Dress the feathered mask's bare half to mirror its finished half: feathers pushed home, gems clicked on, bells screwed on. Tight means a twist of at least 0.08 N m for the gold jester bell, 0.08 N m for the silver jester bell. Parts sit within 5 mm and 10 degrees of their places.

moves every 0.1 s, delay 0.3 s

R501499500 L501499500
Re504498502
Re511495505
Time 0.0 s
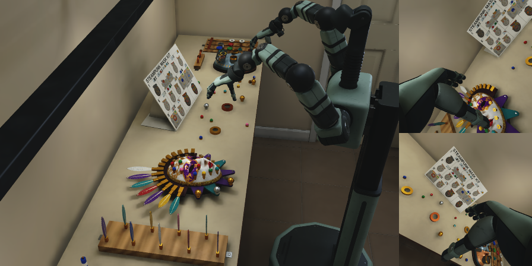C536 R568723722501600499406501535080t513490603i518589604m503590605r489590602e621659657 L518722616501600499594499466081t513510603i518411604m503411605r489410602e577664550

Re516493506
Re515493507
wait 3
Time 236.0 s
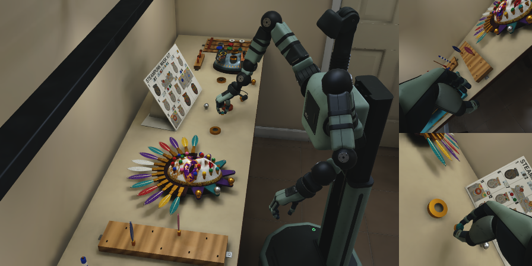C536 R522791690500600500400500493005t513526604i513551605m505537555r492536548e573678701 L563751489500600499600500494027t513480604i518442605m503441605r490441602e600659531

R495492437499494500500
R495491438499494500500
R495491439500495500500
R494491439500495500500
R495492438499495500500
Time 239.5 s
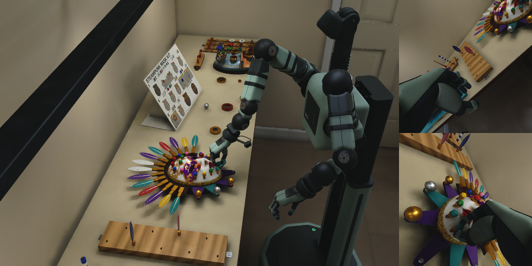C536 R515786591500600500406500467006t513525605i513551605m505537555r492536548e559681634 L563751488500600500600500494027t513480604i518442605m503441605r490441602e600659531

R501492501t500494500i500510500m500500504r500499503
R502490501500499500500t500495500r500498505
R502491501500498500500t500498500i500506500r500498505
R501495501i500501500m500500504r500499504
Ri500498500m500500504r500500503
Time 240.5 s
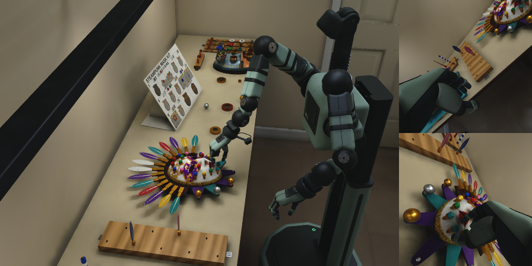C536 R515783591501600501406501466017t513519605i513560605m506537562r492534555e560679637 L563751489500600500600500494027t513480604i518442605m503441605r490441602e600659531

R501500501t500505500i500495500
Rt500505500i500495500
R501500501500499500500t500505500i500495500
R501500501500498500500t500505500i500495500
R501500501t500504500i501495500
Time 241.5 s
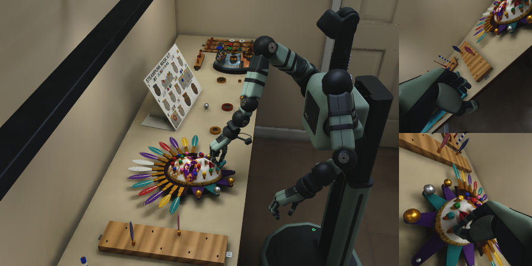C536 R515783591500600500406500466000t513531604i514548605m506537562r492534555e559679637 L563751489500600500600500494027t513480604i518442605m503441605r490441602e600659531

R503508502500500500500t499495501
R503510502t500494501
R502511503t500494502i500502501
R503513503t501495502
R500500501t501500500i501496499m500500499r500500499
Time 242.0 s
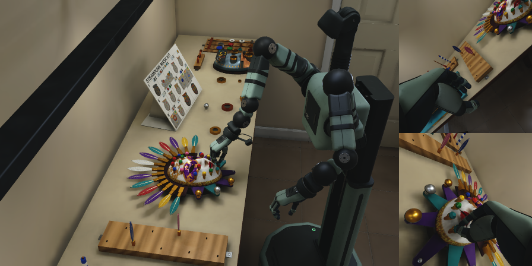C536 R515784591499600499406499466000t512535603i514547605m505537562r492534555e559680636 L563751489500600500600500494027t513480604i518442605m503441605r490441602e600659531

Rt501502500i501493498m500500497r500500498
R499501501500500500500t501503499i501492497
Rm500500497r500500498
Rm500500497r500500498
Rt501505499i501496499r500500498
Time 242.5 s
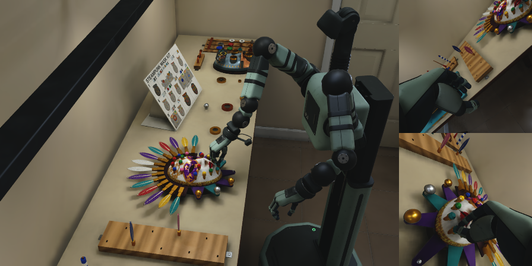C536 R515784591500600500406500466000t513534603i514545605m505537560r492534554e559680636 L562751488500600500600499494027t513480604i518442605m503441605r490441602e599659531

R501499502t500502499i500498499
R501495502t500492501i499508501m500500501r500500501
R501490502t499480501i498519501m500500504r500500503
R501484502t500477501i499522501r500500504
R503480508m500499503
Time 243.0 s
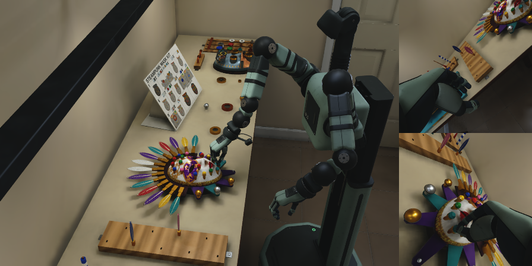C536 R515783591499600500406499466000t513535603i514545604m505537557r492534552e559679637 L563751488500600500600500494027t513480604i518442605m503441605r490441602e600659531

R506478516m500500502
R507481524
R508488529
R507494527
R506497520
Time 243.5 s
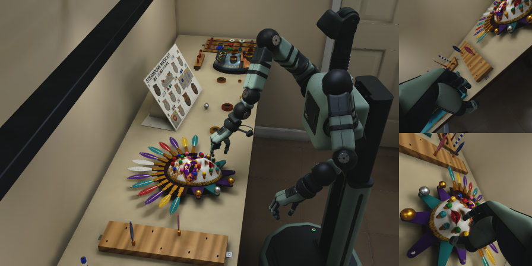C536 R516774595499600500406499466027t513512604i513567605m505536562r492534555e563673641 L563751488500600500600500494027t513480604i518442605m503441605r490441602e600659531

R504498512
hold
hold
R501500501
hold
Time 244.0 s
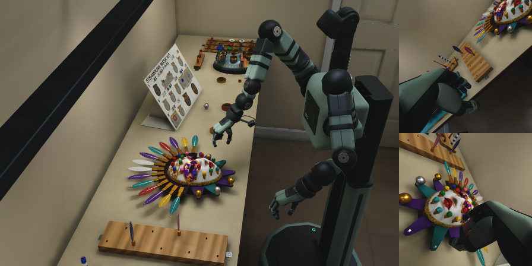C536 R518772606499600500406499466028t513511604i513567605m505537562r492534556e566669651 L563751489500600500600500494027t513480604i518442605m503441605r490441602e600659531

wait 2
Rt500498501i500504501m500500504
Rt500491501i502511501m499504519
Rt500484500i504515500m499522536
Rt500482498i506517498m499543538
Rt500486498i505512498m499545525
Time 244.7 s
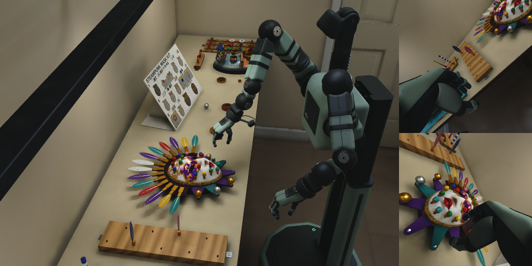C536 R518772606499600500406499466029t513511604i513568605m505537563r492534556e566669651 L563751489500600500600500494027t513480604i518442605m503441605r490441602e600659531

Rm502531509
Rm501518500
Ri501501500
hold
hold
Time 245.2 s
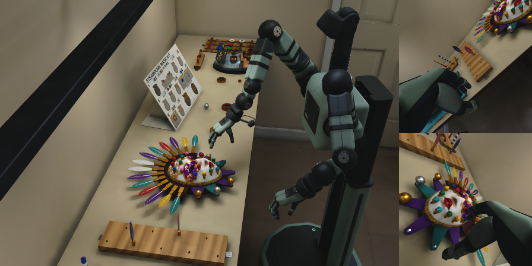C536 R518772606499600500406499466080t512491603i519588604m504581606r492534556e566669651 L563751489500600500600500494027t513480604i518442605m503441605r490441602e600659531

hold
R501491505t500506501i500498500m500497500
R500484512500501500500t500510501i500495501m500494500
R499488527500504500500t500512501i500492501m500491500
R499498542500506500500t500512500i500490500m500489500
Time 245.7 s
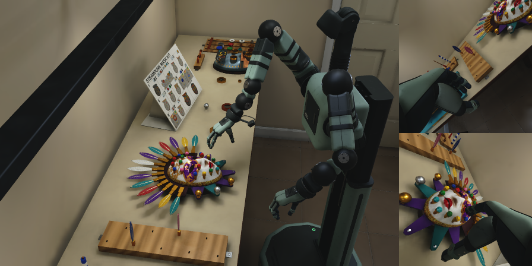C536 R518772606499600500406499466080t513490603i520589604m505590605r492534556e566669651 L563751488500600500600500494027t513480604i518442605m503441605r490441602e600659531

R497506554500508500500t500511500i500489500m500489500
R496509560500509500500t500506500i500489500m500489500
R496510562500509500500t500506500i500494500m500495500
R498510562500508500500i500494500m500495500
R500509562500509500500t500504500i500499500m501500500e507511547
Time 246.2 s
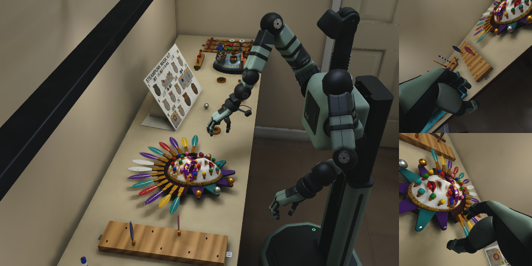C536 R516770625499600500403499475056t513507604i520576605m505576605r492534556e569666663 L563751489500600500600500494027t513480604i518442605m503441605r490441602e600659531

R501509562500509500500t500509499i500497500m500497500r500500499
R504510562500509500500t500501500r499500500
R507510562500509500500t500503500i500497500r500500499
R511510561501509500500t500496500i500499500m500498500r500500501
R514510560501509500500t500497500
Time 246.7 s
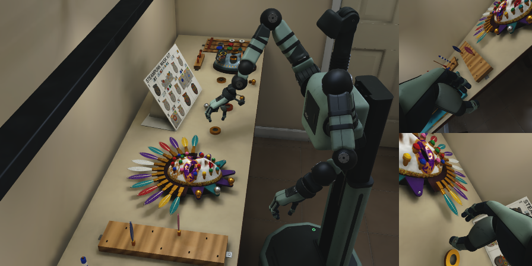C536 R515775658500600499400500491043t513514604i520569605m505570605r492534555e571671688 L563751489500600500600500494027t513480604i518442605m503441605r490441602e600659531

R518510558500510500500
R521511557500510500500e523504518
R524511556501509500500e512493500
R526509556501509500500e502488490
R529509554501509500500e495491488
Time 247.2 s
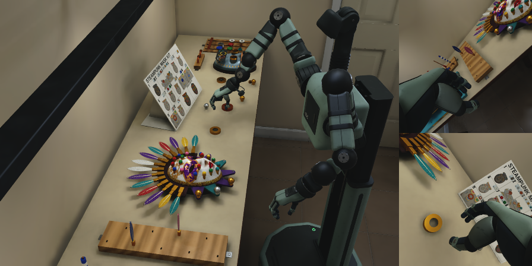C536 R521781689500600499400500508043t513512604i520568605m505568605r492534556e585678708 L563751489500600500600500494027t513480604i518442605m503441605r490441602e600659531

R531509553500509500500e488497490
R532510553500509500500e483503493
R532510554500509500500e479510498
R532510553500509500500e485515506
R531509551500509500500e490519512
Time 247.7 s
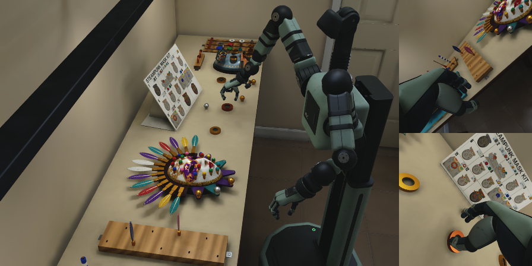C536 R534786719500600499403500525044t513511604i520568605m505568605r492534556e586674706 L563751489500600500600500494027t513480604i518442605m503441605r490441602e600659531

R528510544500508500500e498519516
R523511536501507500500
R514513522
R507514510500502500500
R502509502
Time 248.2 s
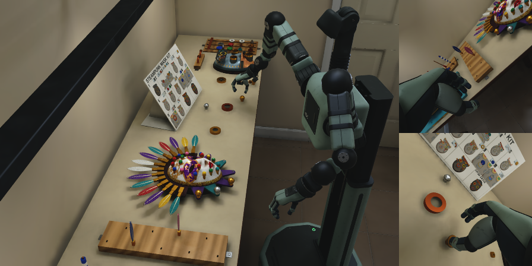C536 R549792746500600499408500540044t513511604i520568605m505568605r492534556e580682709 L563751489500600499600500494027t513480604i518442605m503441605r490441602e600659531

hold
hold
hold
hold
hold
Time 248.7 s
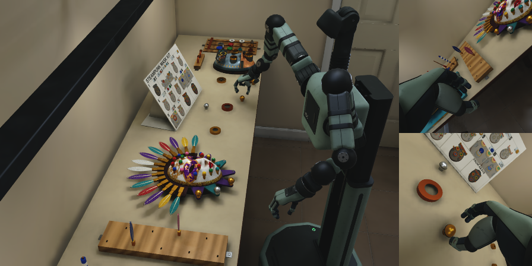C536 R551797750500600500409500542044t513511604i520568605m505568605r492534556e581688714 L563751489500600499600500494027t513480604i518442605m503441605r490441602e600659531

R501500498
hold
R501499498
hold
hold
hold
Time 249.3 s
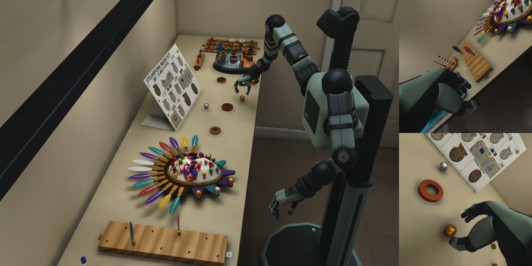C536 R551797750500600500409500542044t513511604i520568605m505568605r492534556e581688714 L563751489500600499600500494027t513480604i518442605m503441605r490441602e600659531

R501509500t500503500i500496500m500497500
R501519501501500500500t500505500i500495500m500495500
R502521501
R501517501t500504500i500495500m500495500
R501509500t500504500i500495500m500495500
hold
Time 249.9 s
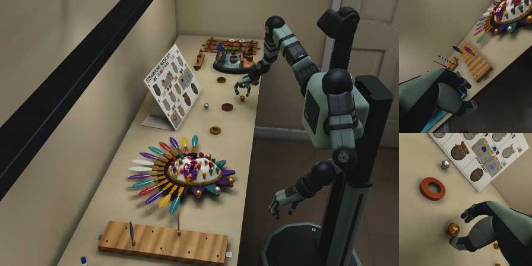C536 R551801750500600500409500542039t513513604i520565605m505565605r492534556e581691716 L563751489500600500600500494027t513480604i518442605m503441605r490441602e600659531

Rt500503500i500496500m500496500
R501499499t500503500i500496500m500496500
Rt500503500i500496500m500496500
Rt500504500i500495500m500496500
Rt500504500i500495500m500496500
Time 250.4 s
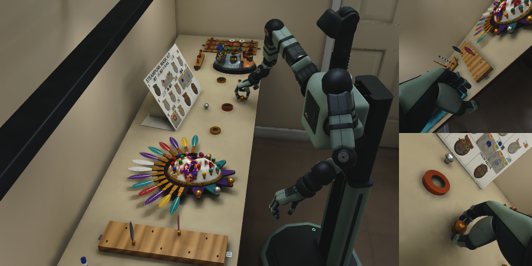C536 R551805750500600500409500542027t513519604i520559605m505559605r492534556e581694718 L563751489500600499600500494027t513480604i518442605m503441605r490441602e600659531

Rt500499500i500501500m500495500
R501498499i500501500m500498500
R501495499t500505499i500497499r500500499
R500488497500499500500t500510498i500495499m500499499r500500497
R498482491500498500500t500507499i500496499m500500499
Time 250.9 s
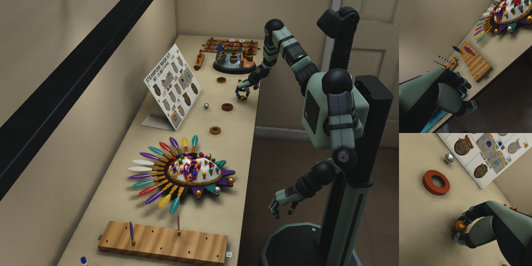C536 R551805750500600500409500542021t513520605i520554606m505554605r492534556e581694718 L563751489500600499600500494027t513480604i518442605m503441605r490441602e600659531

R493483478500495501500t501506499m500498499
R487487464500491501500r500500498
R482491453500488500500t501506499i499496499r500500498
R480494446500486500500r500500498
R480495444500486500500r500500498e489488483
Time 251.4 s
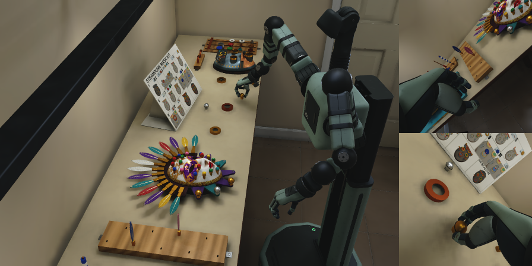C536 R550800746500600500408500539020t512521604i521554605m505554605r492534553e580689715 L563751489500600499600500494027t513480604i518442605m503441605r490441602e600659531

R480494444500486500500r500501498
R479494444500485500500t501507499
R479494444500485500500
R479494443499486500500r500501499
R479494443499486500500m500497499
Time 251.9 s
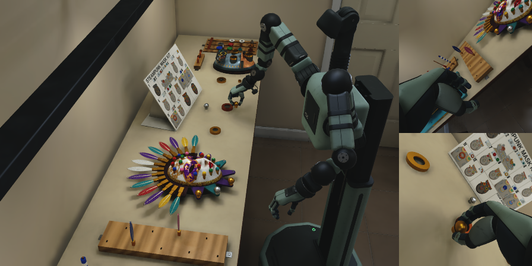C536 R540796718500600501401500515020t512521604i520554605m505553605r492534550e574682705 L563751489500600499600500494027t513480604i518442605m503441605r490441602e600659531

R479494443500486500500
R480494444500486500500i499495499r500500499
R480494444500485500500t501507498
R479494444500485500500
R479494444499486500500t501508498
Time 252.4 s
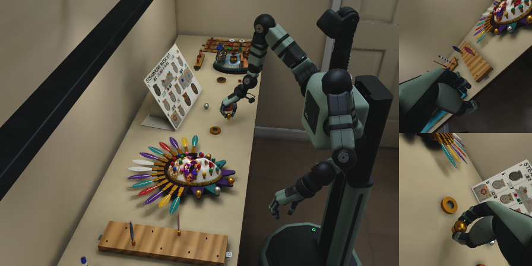C536 R529794687500600501401500488019t513522605i520554605m505553605r492536549e565678690 L563751489500600499600500494027t513480604i518442605m503441605r490441602e600659531

R479494444499486500500
R480494444500485500500
R480493444500485500500
R480494445500486500500
R480495447499487501500
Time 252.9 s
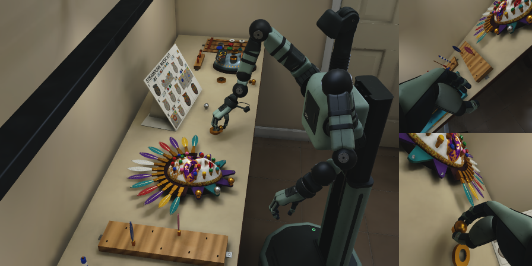C536 R518791657500600500407500462019t513522604i520554605m505553605r492535548e558676670 L563751489500600500600500494027t513480604i518442605m503441605r490441602e600659531

R483496453499488501500
R486499462500490500500
R492506477500493500500
R497511490
R500509499
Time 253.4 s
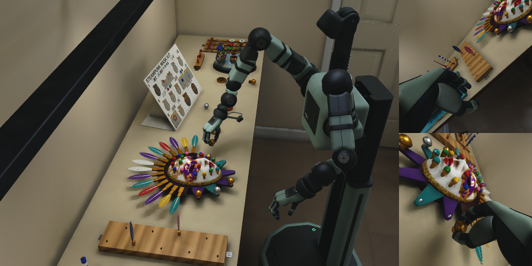C536 R508789628500600500420500440019t513522604i520554605m505553605r492535548e556678653 L563751488500600500600500494027t513480604i518442605m503441605r490441602e600659531

hold
hold
R501499501
hold
hold
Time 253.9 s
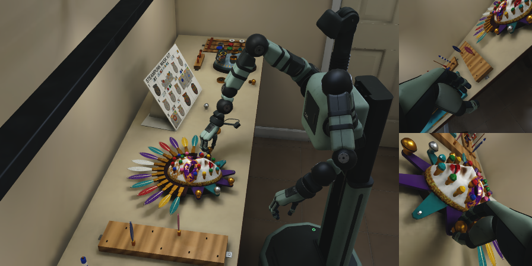C536 R506792621500600500424500435019t513522604i520554605m505553605r492535548e554682649 L563751489500600500600500494027t513480604i518442605m503441605r490441602e600659531

R500500502
hold
hold
R501499502
hold
hold
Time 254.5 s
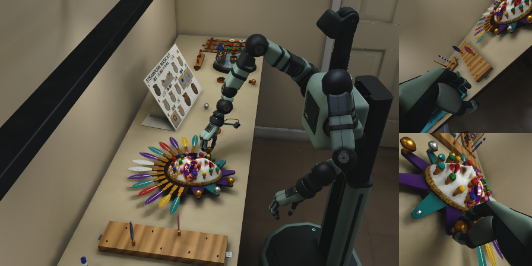C536 R505792622500600500424500436019t513522604i520554605m505553605r492535548e553682649 L563751489500600500600500494027t513480604i518442605m503441605r490441602e600659531

R501500501499500500500
R501501501497500500500
R500502502495500500500
R500503502496500500500
R501504502498500500500
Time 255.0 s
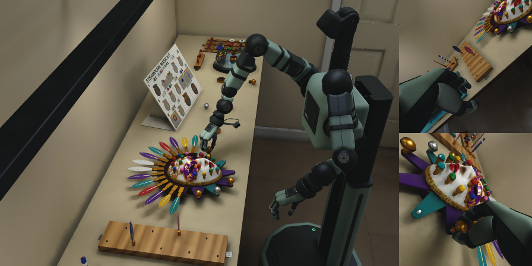C536 R506792622500600499424500436019t513522604i520554605m505553605r492535548e553682650 L563751488500600500600500494027t513480604i518442605m503441605r490441602e600659531

R501504501
R501503500
R501504500
R501503501
hold
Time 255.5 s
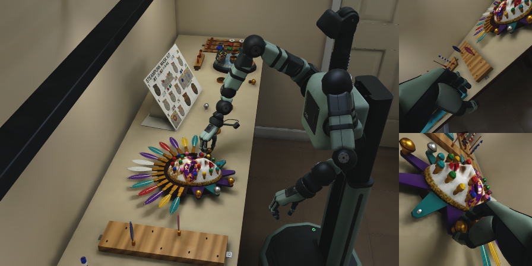C536 R505794622500600495424497436019t513522604i520554605m505553605r492535548e551685653 L563751489500600500600500494027t513480604i518442605m503441605r490441602e600659531

hold
R501501500502519499500t502510498i499494498m500496498r500501499
R502501500504539499500m500495498
R503500499504547499500t502511498i499493498
R502500499502548500500
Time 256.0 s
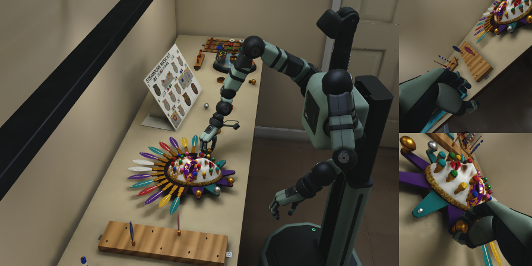C536 R505795622501600495422497438018t513523604i520554605m505553605r492535548e551686653 L563751489500600500600500494027t513480604i518442605m503441605r490441602e600659531

R502500499500551500500e505509468
R501500500499554500500e492518489
R501501500499556500500e483528500
R501500501499558500500e485533492
R501500501500558500500e489536484
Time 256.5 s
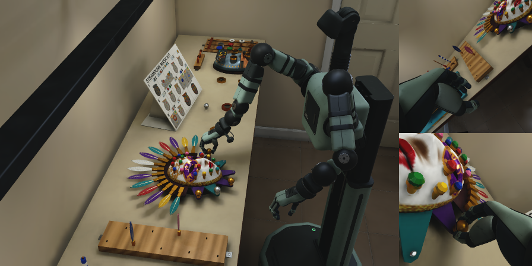C536 R506796622500600500402500521016t512524604i520553605m505553605r492536547e557684633 L563751488500600500600500494027t513480604i518442605m503441605r490441602e600659531

R501500500500558499500
R502500500499549499500
R502500500499527500500
hold
R501500501500501500500
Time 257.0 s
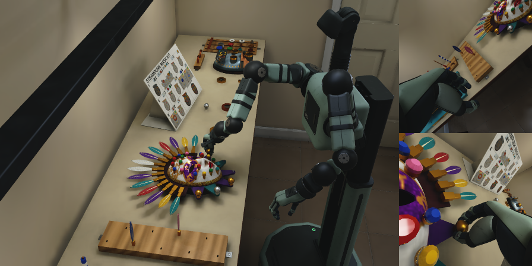C536 R506796622500600500468500595016t512524605i520553605m505552605r492536547e551700628 L563751488500600500600500494027t513480604i518442605m503441605r490441602e600659531

hold
hold
R501500501500499499500t502506498i499496499m500497499
R501500501500498499500t500501500i500499500m500499500
Rt500499500i500501500m500501500
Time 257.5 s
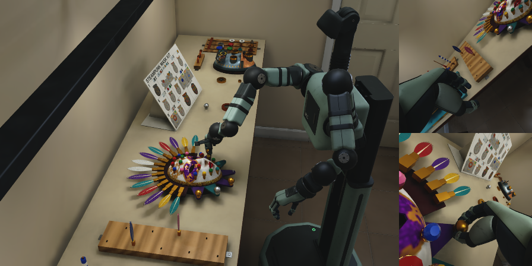C536 R506796622499600500482500598016t512524605i520553605m505552605r492536547e550705625 L563751489500600500600500494027t513480604i518442605m503441605r490441602e600659531

R501500501500495500500
R501499501500476500500t500499500i500501500m500501500
R500499501500455501500t500499500i500501500m500501500
R501498501499445501500t500496500i500504500m500505500
R502498501499443500500t500493500i500508500m500510500r500499503
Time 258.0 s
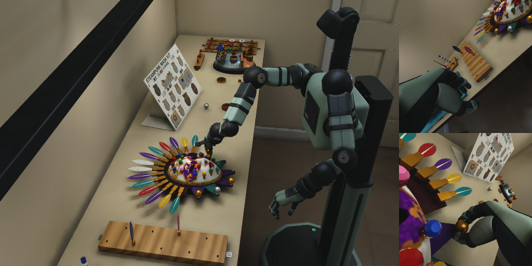C536 R506796622500600500474500597019t512522605i520554605m505553605r492536547e550705625 L563751488500600500600500494027t513480604i518442605m503441605r490441602e600659531

R501499501500442500500t500493500i500509500m500511500r500498505
R500499501500443501500m500507500r500498506e498482543
R500499501500447501500m500502500r500499505
R500498501500450501500
R500498501500451500500r500500502
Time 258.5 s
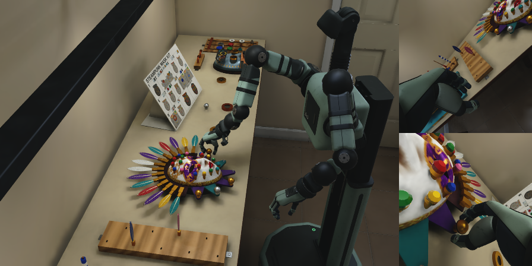C536 R506796622501600500404501528034t512516605i520562605m505564605r492535551e552689638 L563751489500600500600500494027t513480604i518442605m503441605r490441602e600659531

R500498501500450500500
R500499501500448500500
R500499501500445501500
R500499501500443501500
R501500500500442500500
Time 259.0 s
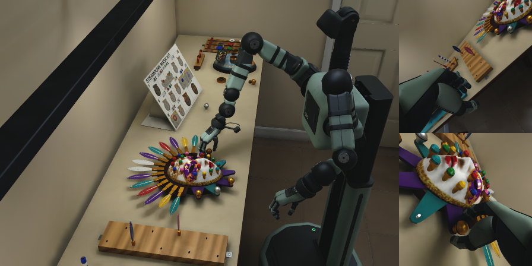C536 R506795622501600500420501440037t512514605i520564605m505564605r492534555e550686662 L563751489500600500600500494027t513480604i518442605m503441605r490441602e600659531

R501500500500441500500
R502500501500441500500
R503500501500442500500
R503500500501442500500
R502499501501442500500
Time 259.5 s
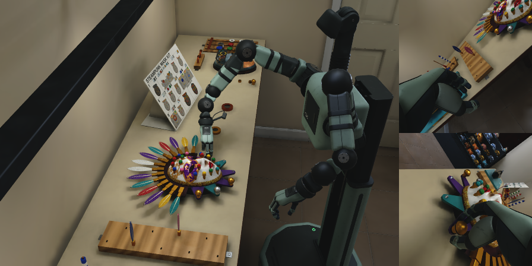C536 R505795622500600500513500401037t512514605i520564605m505564605r492534555e545696667 L563751489500600500600500494027t513480604i518442605m503441605r490441602e600659531

R502499501501442500500
R502499502501443500500e497538471
R502499502501443500500
R503499501501443500500
R503499501501442501500e506509465
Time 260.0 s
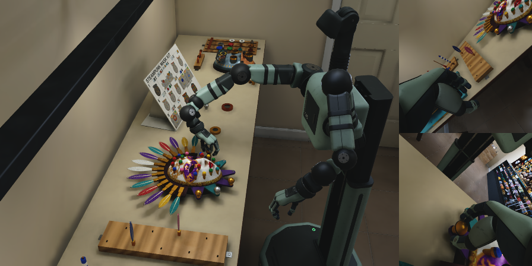C536 R506795621500600499593500464037t512514605i520564605m505564605r492534555e540717655 L563751489500600500600500494027t513480604i518442605m503441605r490441602e600659531

R502498501500451500500
R501498501500473500500
R502500502
hold
hold
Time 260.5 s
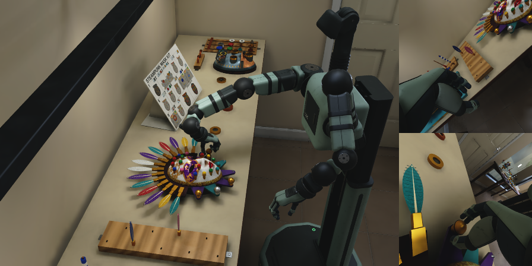C536 R506795621500600499583500556037t512514605i520564605m505564605r492534555e542725639 L563751488500600500600500494027t513480604i518442605m503441605r490441602e600659531

hold
hold
R503499501
R503499502500500500500
hold
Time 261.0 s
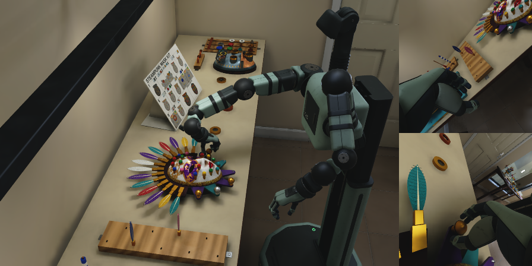C536 R506795622500600500582500558037t512514605i520564605m505564605r492534555e542725638 L563751489500600500600500494027t513480604i518442605m503441605r490441602e600659531

hold
hold
R500499501500501500500t500502500i500499500
R499498501500502500500t500505500i500495500m500496500
Rt500505500
Rt500505500i500494500m500495500
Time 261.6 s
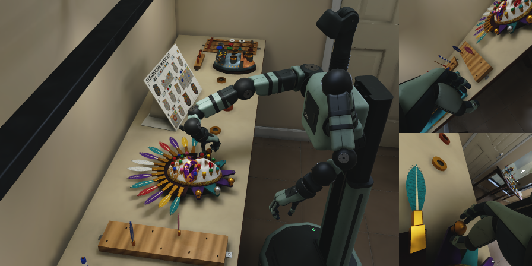C536 R506795622500600500582500558037t512514605i520564605m505564605r492534555e542725638 L563751489500600500600500494027t513480604i518442605m503441605r490441602e600659531

Rt500505500i500494500m500495500
Rt500505500i500494500m500496500
Rt500505500i500494500m500496500
Rt500500499i500494500m500495500
R502499502i499499499
